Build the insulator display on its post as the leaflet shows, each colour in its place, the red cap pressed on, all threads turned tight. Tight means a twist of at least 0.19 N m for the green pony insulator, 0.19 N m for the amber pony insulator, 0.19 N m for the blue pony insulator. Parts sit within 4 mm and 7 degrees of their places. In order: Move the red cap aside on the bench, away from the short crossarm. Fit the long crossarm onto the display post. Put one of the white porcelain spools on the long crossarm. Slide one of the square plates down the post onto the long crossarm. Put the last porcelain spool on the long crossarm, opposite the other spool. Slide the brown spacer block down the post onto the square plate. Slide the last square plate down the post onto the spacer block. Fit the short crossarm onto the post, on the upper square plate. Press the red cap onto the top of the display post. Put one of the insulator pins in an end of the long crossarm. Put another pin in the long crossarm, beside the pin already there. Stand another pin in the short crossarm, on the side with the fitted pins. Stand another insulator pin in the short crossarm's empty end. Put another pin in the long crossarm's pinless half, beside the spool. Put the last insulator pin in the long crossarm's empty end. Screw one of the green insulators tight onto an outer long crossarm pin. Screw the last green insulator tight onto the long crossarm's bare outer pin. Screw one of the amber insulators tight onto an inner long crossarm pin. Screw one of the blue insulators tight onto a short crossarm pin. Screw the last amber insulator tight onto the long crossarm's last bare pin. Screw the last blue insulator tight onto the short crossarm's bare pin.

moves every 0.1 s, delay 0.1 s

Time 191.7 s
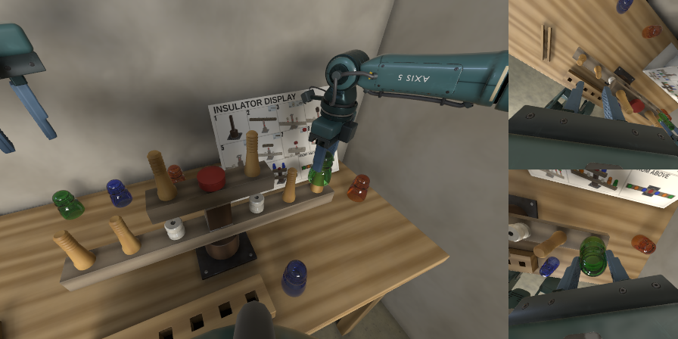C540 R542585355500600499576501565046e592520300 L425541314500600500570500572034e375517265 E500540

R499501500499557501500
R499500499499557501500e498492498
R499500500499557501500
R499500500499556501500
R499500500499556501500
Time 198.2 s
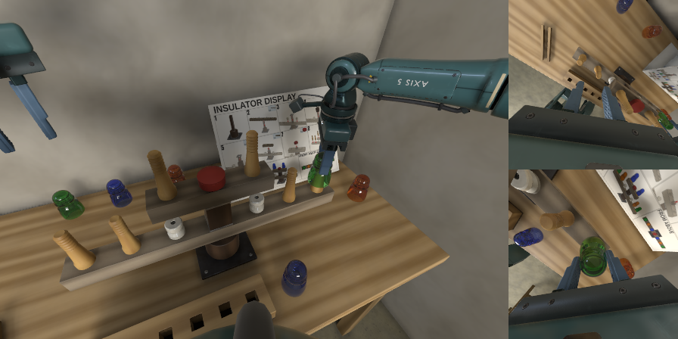C540 R542586355499600499525501597046e593523301 L425541314500600500570500572034e375517265 E500540

R500500499498557500500
R499500499498557500500
R499501499499556500500
R499501499499556500500
R499500500499557501500e497492499
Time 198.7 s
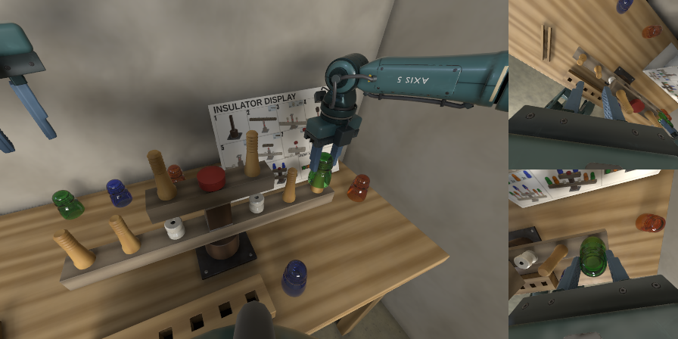C540 R543586355500600499595501531046e592520300 L425541314500600500570500572034e375517265 E500540

R499500500498557501500
R499500500499557501500
R499500500499557501500
R499500500499557501500
R499500500499557501500
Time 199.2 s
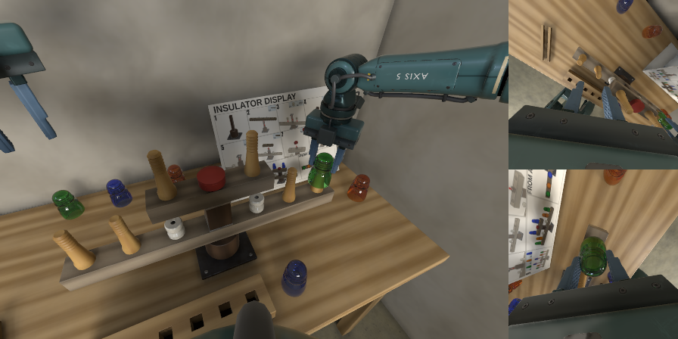C540 R543586355499600499576499436046e590516300 L425541314500600500569500572034e375517265 E500540

R500501499499557501500e496489498
R500500499499557500500
R500500500499557500500
R500500500499557500500
R500501500500553500500
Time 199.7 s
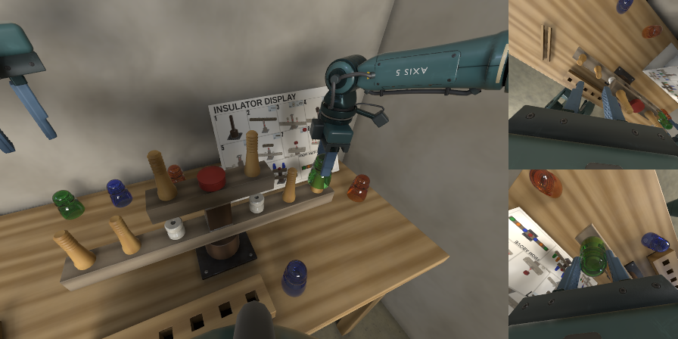C540 R542587355499600498486498401046e588511299 L425541314500600500570500572034e375517265 E500540

R500500500500534500500
R500500500500514500500
hold
hold
R500500500500494500510
